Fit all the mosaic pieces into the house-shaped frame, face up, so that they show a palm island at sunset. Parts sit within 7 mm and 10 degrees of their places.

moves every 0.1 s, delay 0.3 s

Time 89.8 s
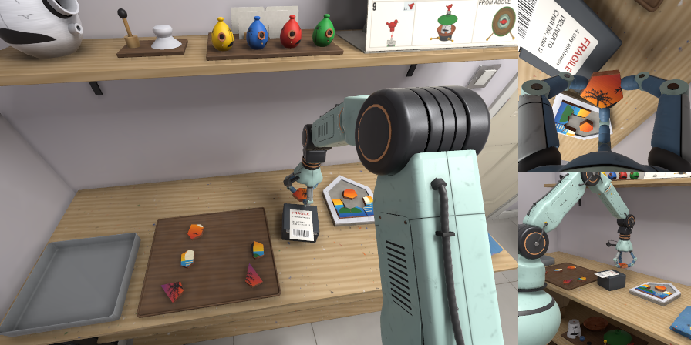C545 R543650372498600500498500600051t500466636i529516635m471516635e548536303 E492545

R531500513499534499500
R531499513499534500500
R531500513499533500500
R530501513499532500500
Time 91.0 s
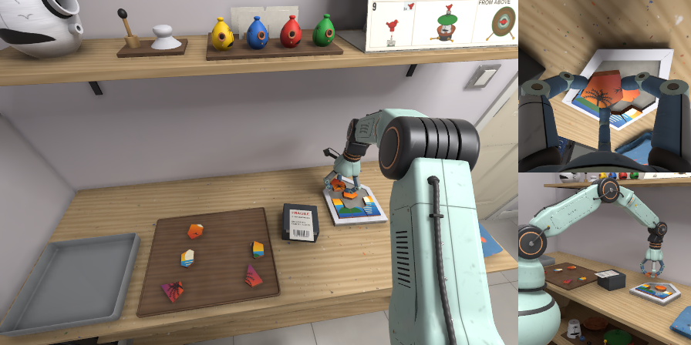C545 R580659388497600498598504520051t500466636i529516635m471516635e566553314 E492545

hold
R500502500
hold
hold
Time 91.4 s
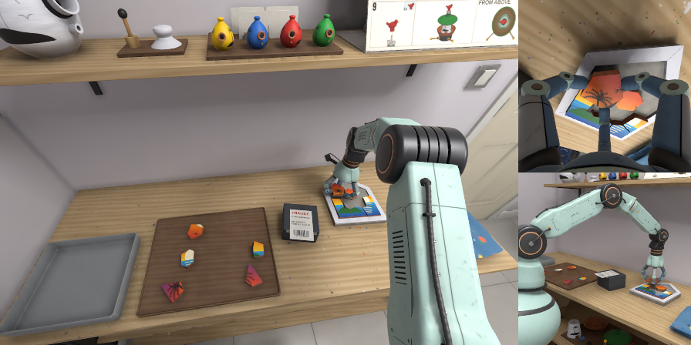C545 R582666389497600499599504516051t500466636i529516635m471516635e568558317 E492545

hold
R499500500500501500500
R499502500
R500504499
R500505500
R500505500
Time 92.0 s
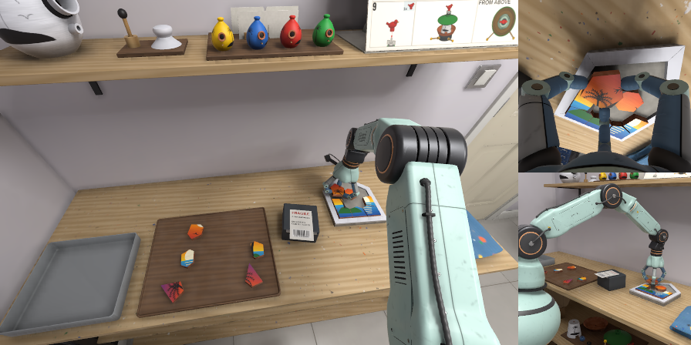C545 R581666389497600499599503515051t500466636i529516635m471516635e568558317 E492545

R500505500
R500505500
R500505500
R500504500
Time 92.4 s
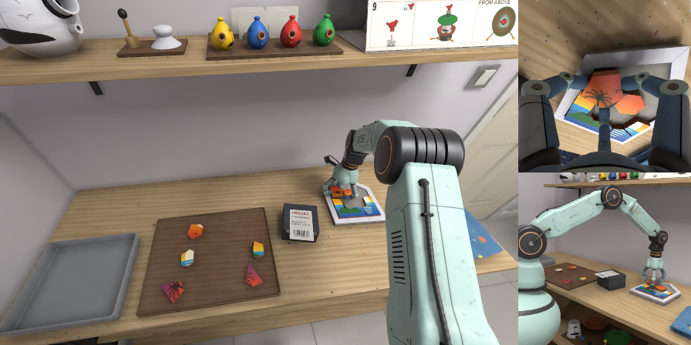C545 R581668389497600499599503515051t500466636i529516635m471516635e568559318 E492545

hold
R500501500
hold
hold
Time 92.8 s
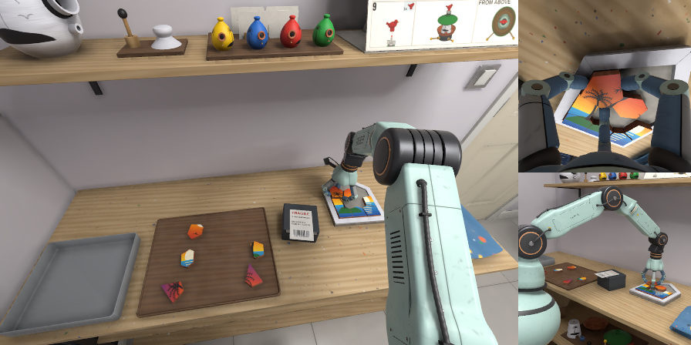C545 R581670389497600499599503515051t500466636i529516635m471516635e568561318 E492545

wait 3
R500499500t500502499i498499499m502498499
R500497500t500501500i499500500m501500500
R500492500t500497503i502501503m498501503
R500486500t500498502
R498476499
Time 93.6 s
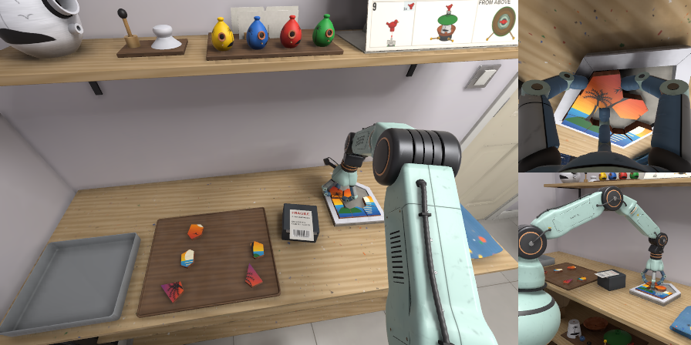C545 R581670389497600499599504515051t500466636i529516635m471516635e568561318 E492545

R495468497500501500500t500502498i499500498m501500498
R487463490t500504496i498499499m502499499
R477461483500501500500t500506495i495497498m505497498
R466463475500502500500t500501499i499499500m501499500
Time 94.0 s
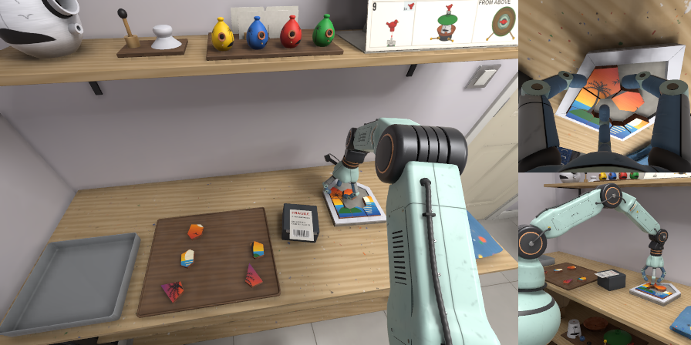C545 R581664389497600499599503515056t500463639i531517637m469517637e567557316 E492545

R457469469t500502500i496498499m503498499
R452480466499502499500m503499499
R450490464499503499500t500502499i497499498m503499498
R449496463t500498499i503502499m497502499
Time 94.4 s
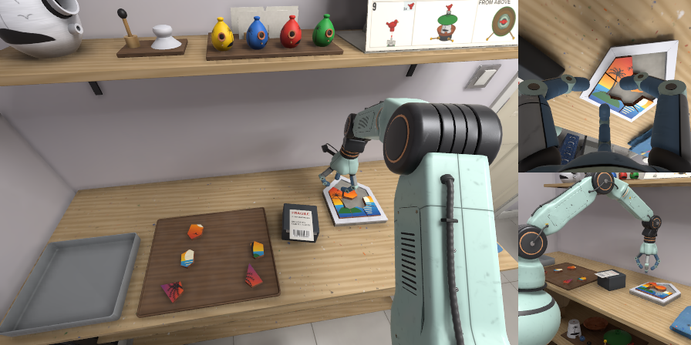C545 R572648382497600500599503513047t500468634i528516636m473516636e562542308 E492545

R449499463499502500500t500497500m496502500
R449500463499503500500
R450500463
R449500463500502500500
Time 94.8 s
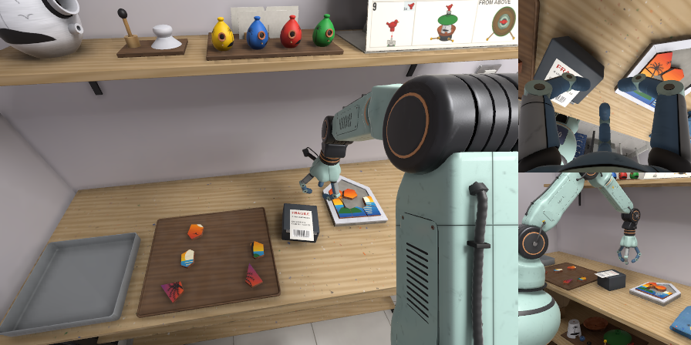C545 R551642366498600500600502510044t500469634i525515634m475515634e552529296 E492545

R451501463500502499500
R451507464499503500500
R453514466499502500500
R458524470500502500500
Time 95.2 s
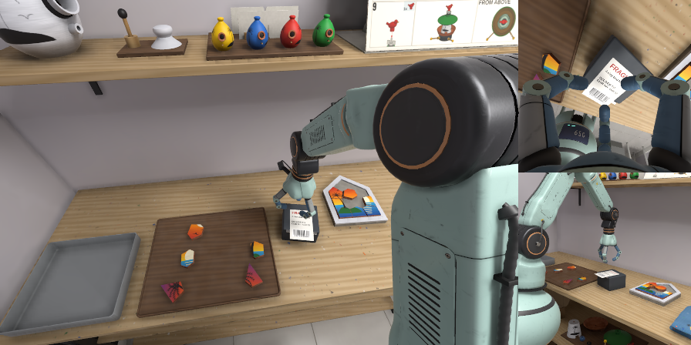C545 R528642350499600500600501506051t500466635i529517634m471517635e543523286 E492545

R467532476
R479535484
R489533491499501500500
R495527496
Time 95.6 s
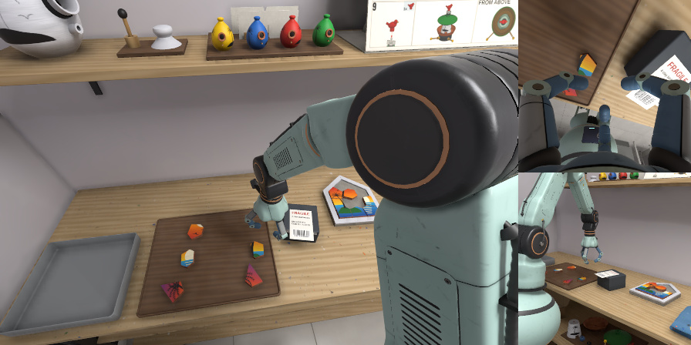C545 R508648335500600500600500503051t500466635i529517634m471517635e535522283 E492545

R499519499500500501500
R500509500
R501503500
hold
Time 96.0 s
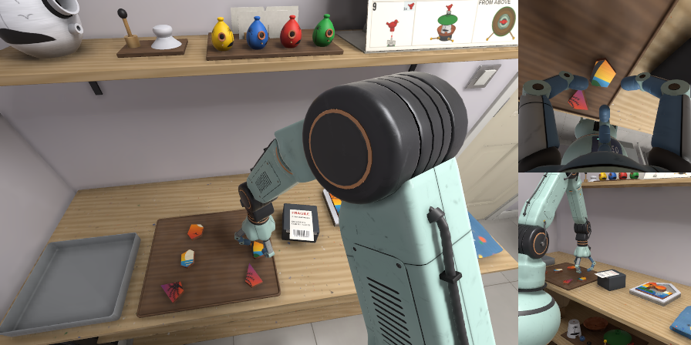C545 R502662330501600500600499501051t500466635i529517634m471517635e528528289 E492545

R500500500
hold
hold
R500503500
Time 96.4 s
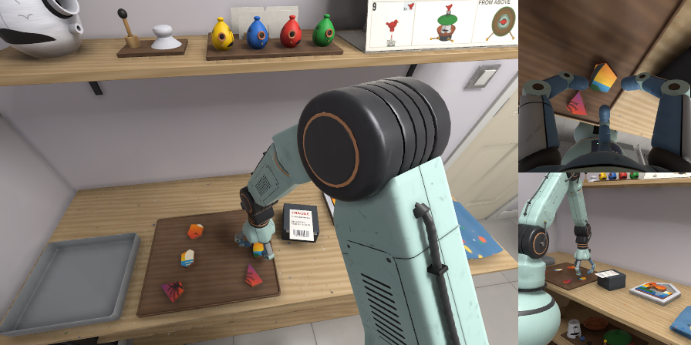C545 R502665330500600500600500502051t500466635i529517634m471517635e528530290 E492545

R499506500
R499510500
R499513500
R500514500
R500513500
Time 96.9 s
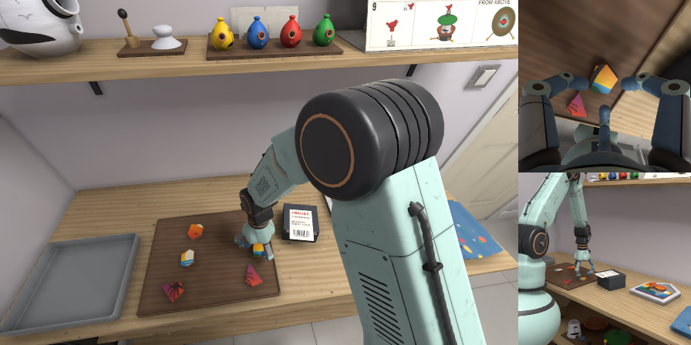C545 R502666330500600500600500502051t500466635i529517634m471517635e527530291 E492545

R500509500
R500505500
hold
hold
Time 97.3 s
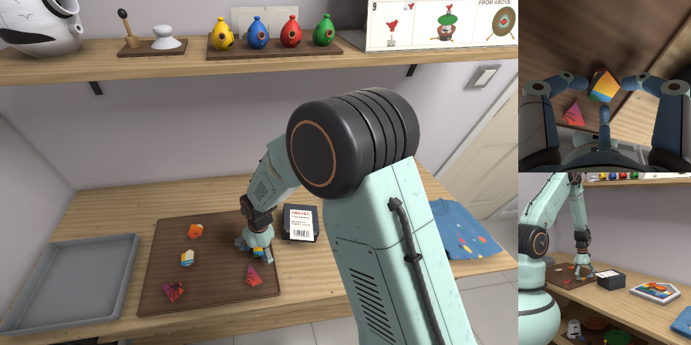C545 R502672330500600500600500502051t500466635i529517634m471517635e525534294 E492545

R500500500t500506498i496497498m504498498
hold
Rm504498498
Rt500501499i495497499m505497499
hold
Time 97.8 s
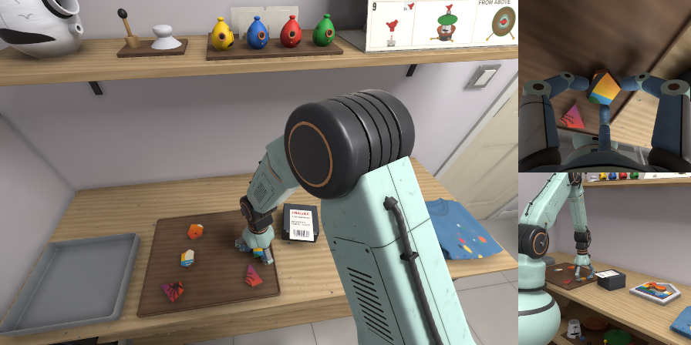C545 R501673330500600500600500502047t500469634i528516634m472516634e525535295 E492545

Ri500501500m500499500
Ri495498499m505497499
Rt500504498i491496496m509495496
Ri491496497m509496497
Ri491495496m510496496
Rt500505498i490495496m510495496
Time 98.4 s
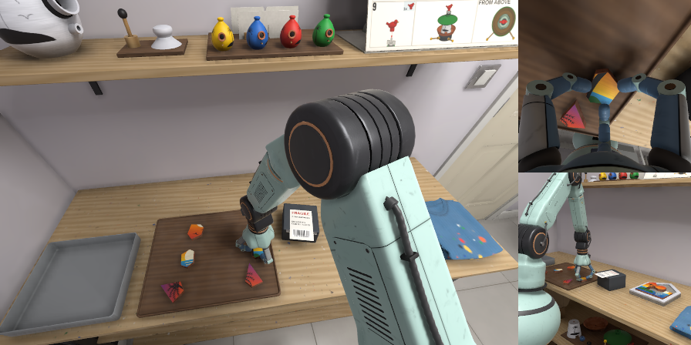C545 R502673330500600500600500502041t500471633i525514633m475514633e525535295 E492545

Ri489495495m511495495
Rt500506497i489494495m512494494
R500500500t500507497i488494494m513494494
R500494500
R500485501
R500475500
R500467500
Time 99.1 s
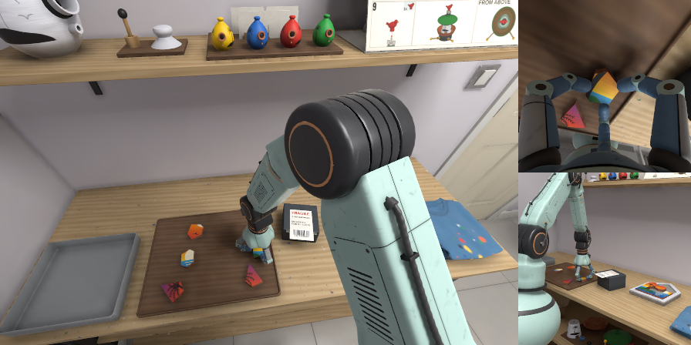C545 R502672330500600500600500502041t500471633i525513633m475513634e525535295 E492545

R502463501
R506464503
R515472508
R525481514500499500500
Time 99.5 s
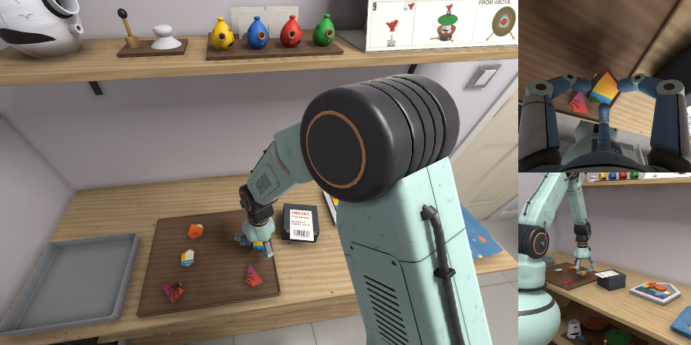C545 R502661331500600500600500502041t500471633i525513633m475513634e528529289 E492545

R537490520
R548496525
R554500528
R556501529
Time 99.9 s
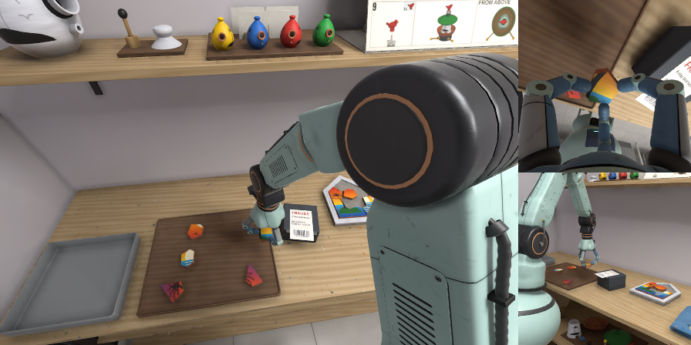C545 R510650335499600500600501503041t500471633i525513633m475513634e535522284 E492545

R557501530500499499500
R557500530
R557500530
R557500530
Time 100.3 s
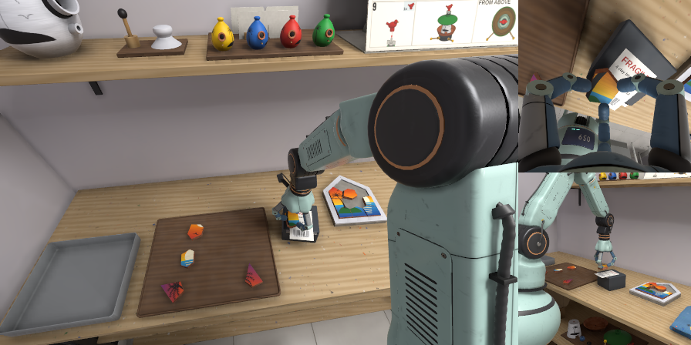C545 R533650347499600500600501503041t500471633i525513633m475513634e543524288 E492545

R557500529i487493494m514494493
R557501529501499499500
R556505530
R553510528
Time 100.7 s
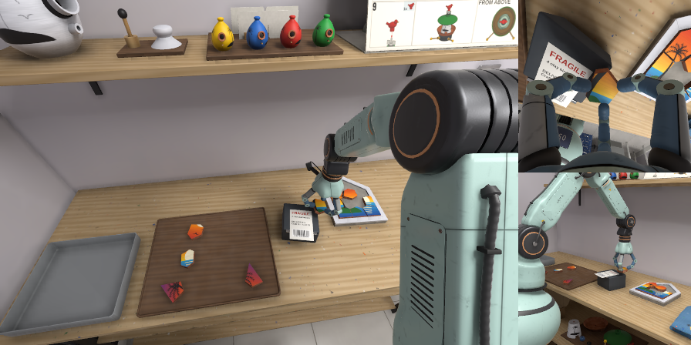C545 R558649360499600499600501503041t500471633i525513633m475513634e553528295 E492545

R547517525
R538522520
R524523512500499500500
R513523506
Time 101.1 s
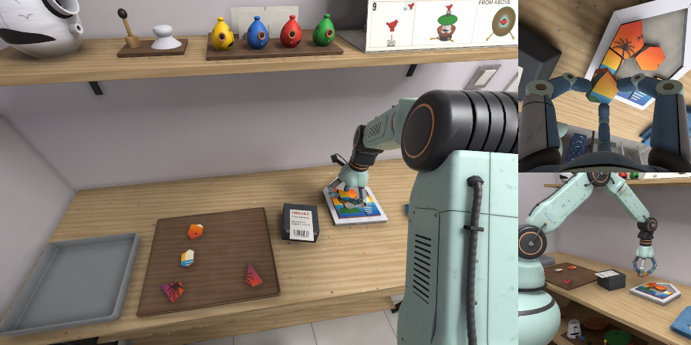C545 R582652372500600500600500504041t500471633i525513634m475513634e564537303 E492545

R504518503501500499500
R501513501
hold
hold
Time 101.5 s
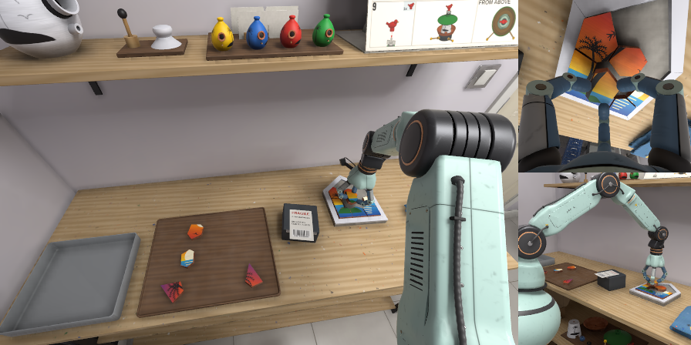C545 R591662377499600499600501505041t500471633i525513634m475513634e571548310 E492545

hold
hold
hold
R500501500
R500503500
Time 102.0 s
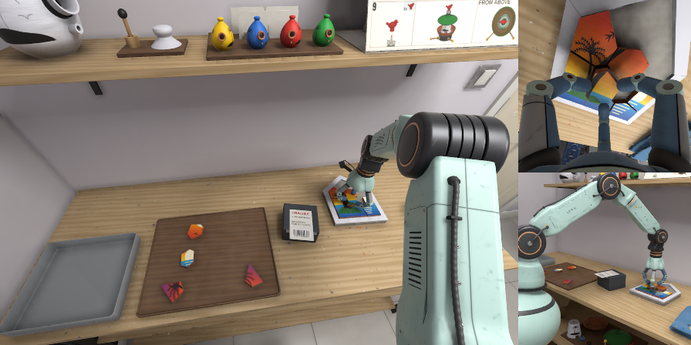C545 R592664377500600500600500505041t500471633i525513634m475513634e571549311 E492545

R500504500
R500504500
R500505500
R500505500
R500505500
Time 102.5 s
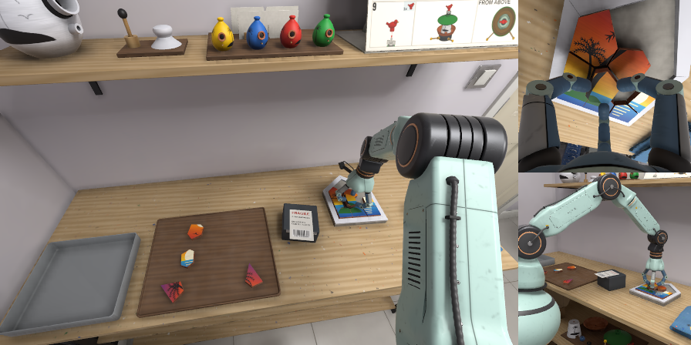C545 R592666377500600500600500505041t500471633i525513634m475513634e571550312 E492545

R500504500
R499504500
hold
hold
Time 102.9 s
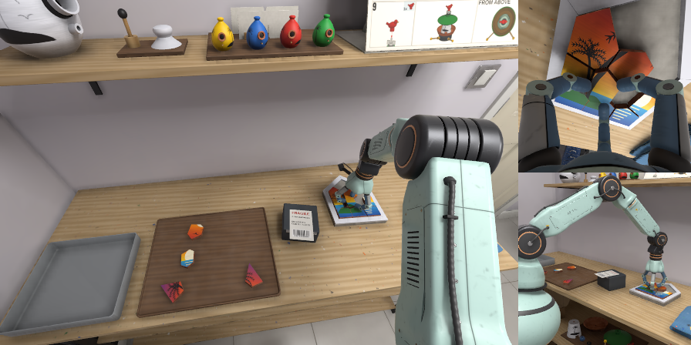C545 R592668377500600500600500505041t500471633i525513634m475513634e571551312 E492545

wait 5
Rt500504499i493497497m507497497
Rt500501500i499500500m501500500
Rt500498500i502501500m498501500
Rt500496500i503502500m497502500
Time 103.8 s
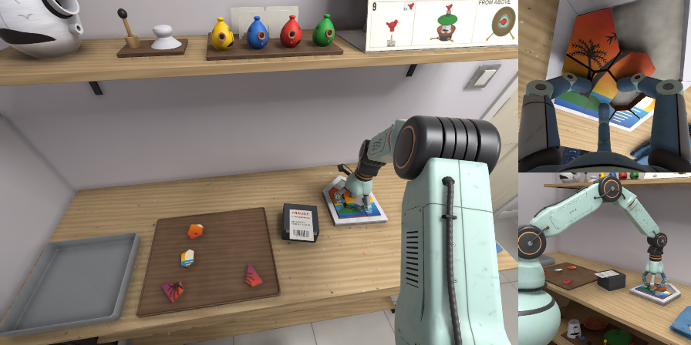C545 R591669377500600500600500505041t500471633i525513634m475513634e571552313 E492545

Rt500497500
Rt500499499i502502499m498502499
R500498500t500501499m500501499
R500492500i500501499
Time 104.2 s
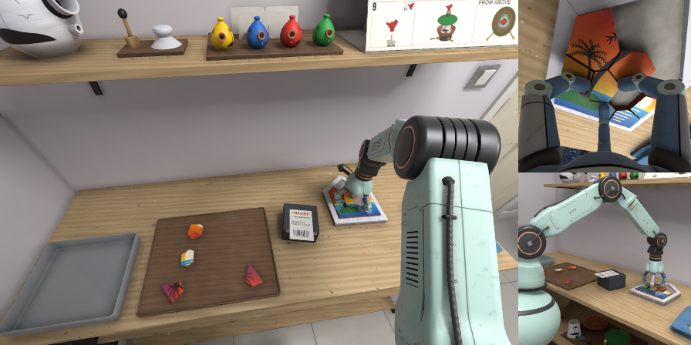C545 R591669377500600500600500505045t500468633i526514634m473514634e571552313 E492545

R499484500t500501500
R496476499i499500500
R488472498t500496505i504502505m496503505
R477470496500501500500t500496504m496503504
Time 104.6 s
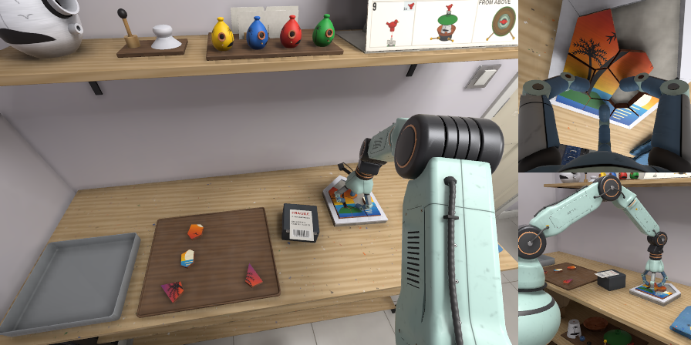C545 R591666377500600500600500505047t500469632i527516633m473515633e571551312 E492545

R464474493499502500500
R450480490499503500500i501501501
R441489488500503500500t500499500
R437495488500503501500
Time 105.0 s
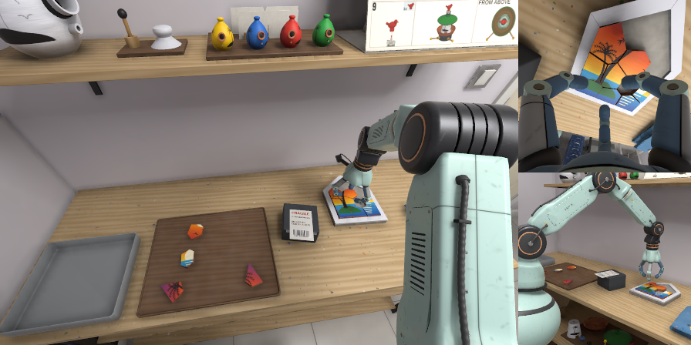C545 R584654376500600501600500504054t500466636i531518637m470518637e568543308 E492545

R435499488499503501500
R436500487499504500500t500499501
R435500487500504500500
R435500487500503501500
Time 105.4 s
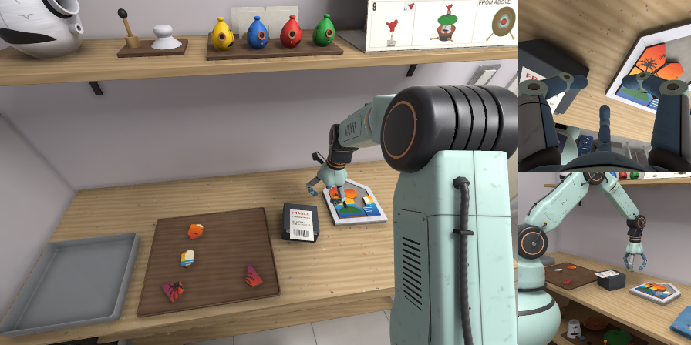C545 R558650371500600500600500499056t500465637i531518638m469518637e556535302 E492545

R435500487500503501500
R436500488500504501500
R435500487500504501500
R435500487499503501500
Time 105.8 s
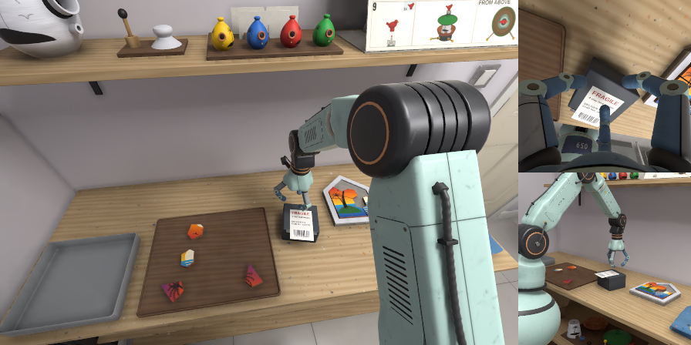C545 R530650365501600500600499494056t500464638i531518638m469518637e544533299 E492545

R435500487499503500500
R435500488500504500500
R435500487500504501500
R436501487500503501500
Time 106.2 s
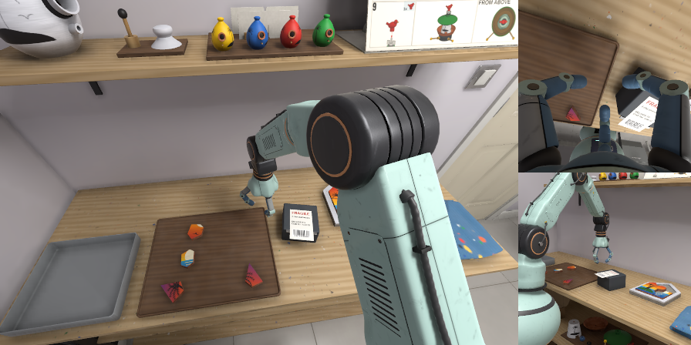C545 R502650360500600500599500489056t500464638i531518638m469518637e532534297 E492545

R436503488500503501500
R436507488500503501500
R442513489500503501500
R452519490500503500500
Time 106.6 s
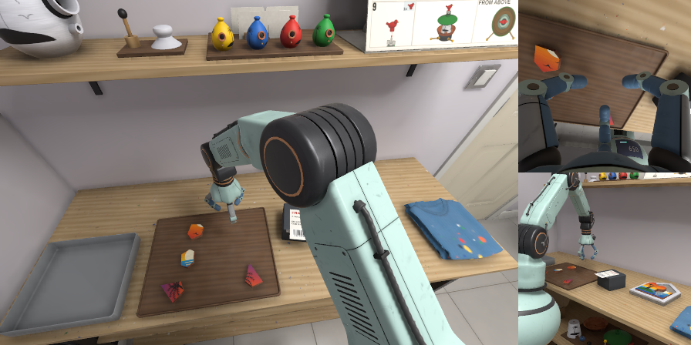C545 R473650354501600500599499483056t500464638i531518638m469518637e518539296 E492545

R465523492
R479525496500501501500
R491521499
R497516500
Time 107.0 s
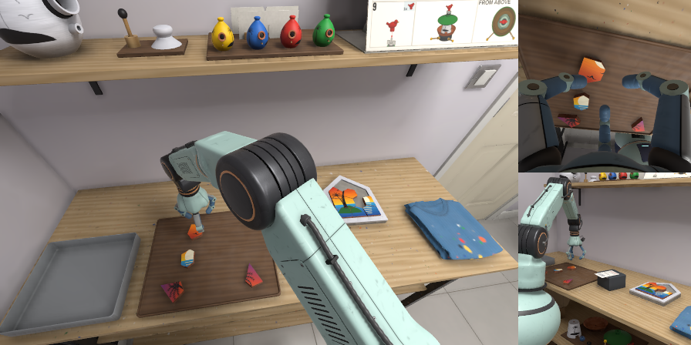C545 R450657349501600500598499479056t500464638i531518638m469518637e504550296 E492545

R499510499
hold
hold
hold
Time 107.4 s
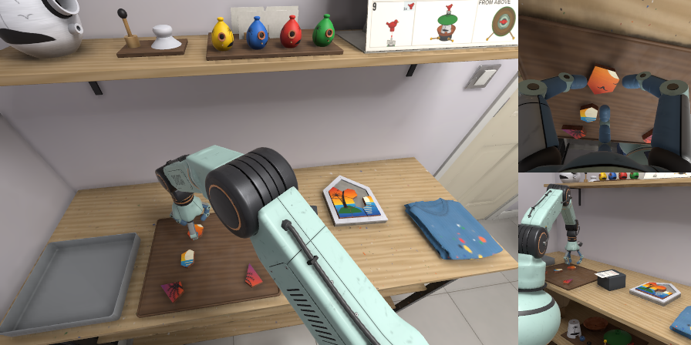C545 R446665349500600499598500478056t500464638i531518638m469518637e499558297 E492545

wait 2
R501503500
R501506500
R500511500
R500514500
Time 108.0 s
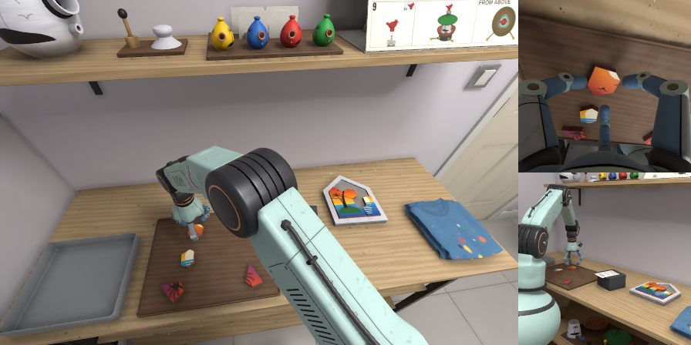C545 R446665349500600500598500478056t500464638i531518638m469518637e499558297 E492545

R501514500
R500511500
R500509500
R500506500
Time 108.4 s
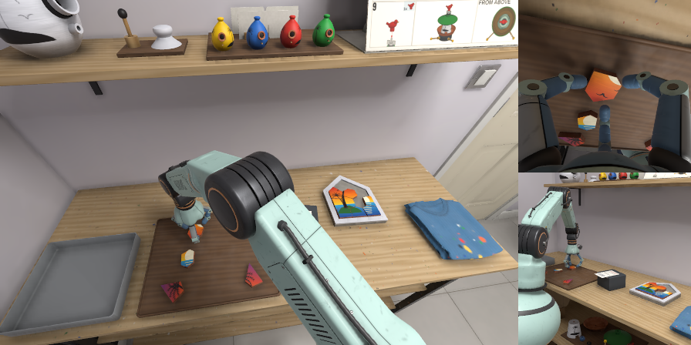C545 R446670348500600499598500478056t500464638i531518638m469518637e498560298 E492545

hold
hold
Rt500503498i496497495m504497496
Rt500505495
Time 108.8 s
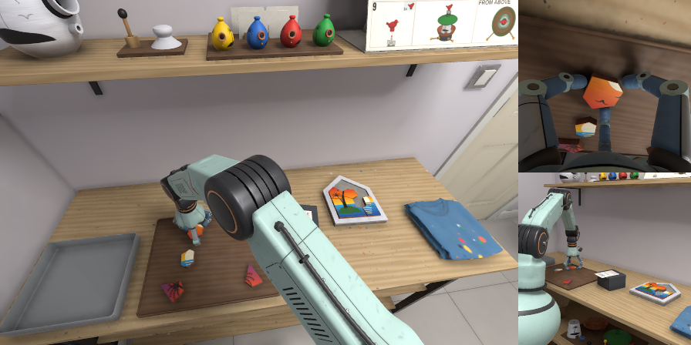C545 R446674349500600500598500478056t500464638i531518638m469518637e498563299 E492545

Ri496498496m504497496
Rt500502498i501501500m499500500
Rt500500503i498499500m503499500
Rt500501502i496497499m505497499
hold
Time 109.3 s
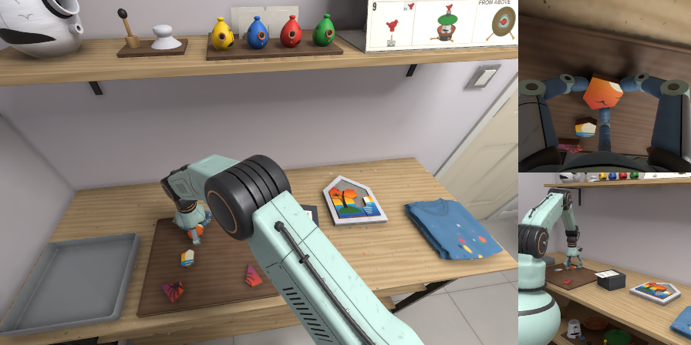C545 R446674349500600500598500478049t500467634i528516633m472516634e498563299 E492545

Rt500504498i495497497m505497497
hold
hold
R500493500
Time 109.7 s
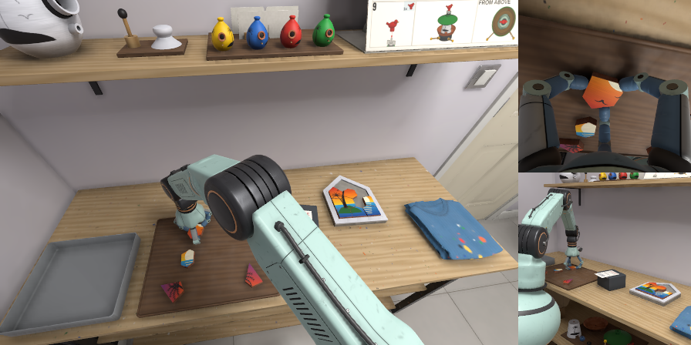C545 R446674349500600500598500478048t500466636i527515634m473515634e498563299 E492545

R500484500
R502474500500498500500
R506467501500496500500
R515462504500492500500
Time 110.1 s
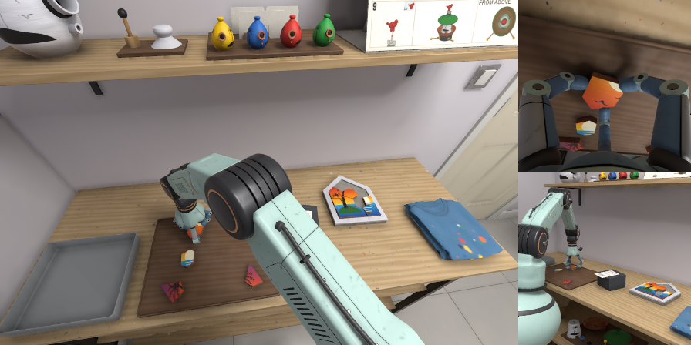C545 R446672349500600500598500478048t500467636i527515633m473515633e498562299 E492545

R525461507500485500500
R537468510500478499500
R547476512500472499500
R553486514499468499500
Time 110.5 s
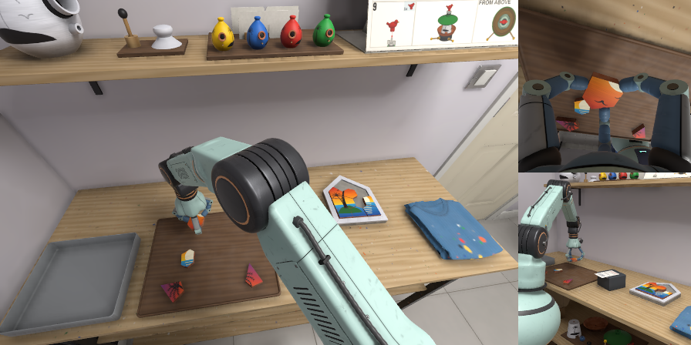C545 R451657350500600500599500488048t500467636i527515633m473515633e502553297 E492545

R554495515499467499500
R555499515500466499500
R555500515500466499500
R556500515499466499500
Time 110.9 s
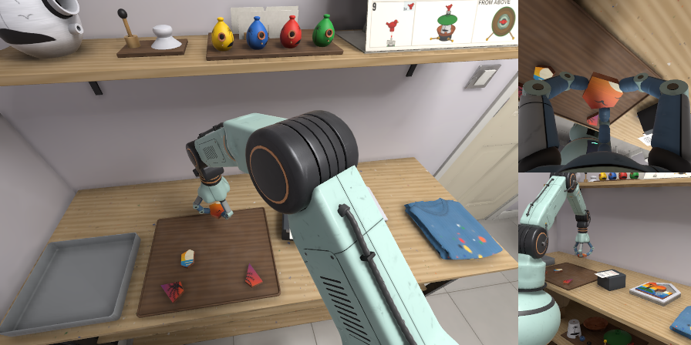C545 R471648355501600500595499530048t500467636i527515633m473515633e514542296 E492545

R556500515499466499500
R556500515500465499500
R556500515500465499500
R555500514499466499500t500504498i497498499m504498498
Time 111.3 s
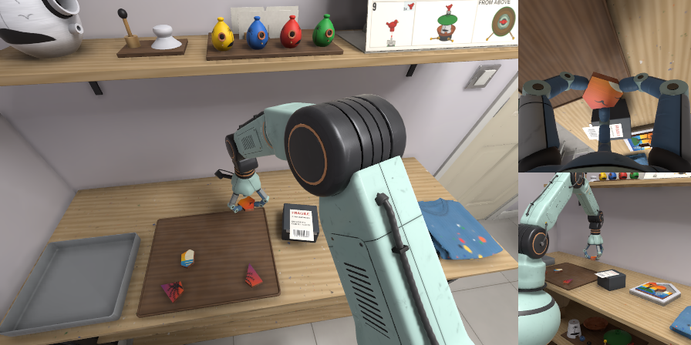C545 R495648362502600500569499573048t500467636i527515633m473515633e525537298 E492545

R555499514499466499500
R555499515499466499500
R556500515499466499500
R555500515499466499500
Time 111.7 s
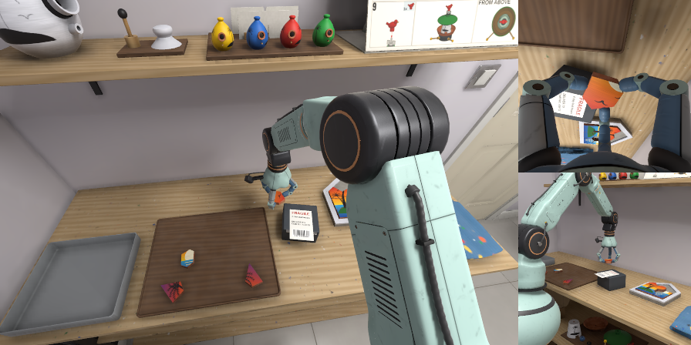C545 R520649368502600500524500597048t500467635i527515633m473515633e536536300 E492545

R555500515499466499500
R555500515499466499500
R556500514499466499500
R556500514499466499500
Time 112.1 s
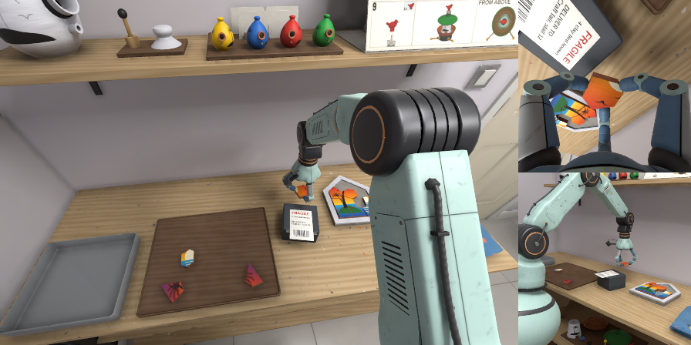C545 R544648374503600500473501596048t500467635i527515633m473516633e546537303 E492545

R556500515499465499500
R555500515499466499500
R554501515499466499500
R554506514499467499500
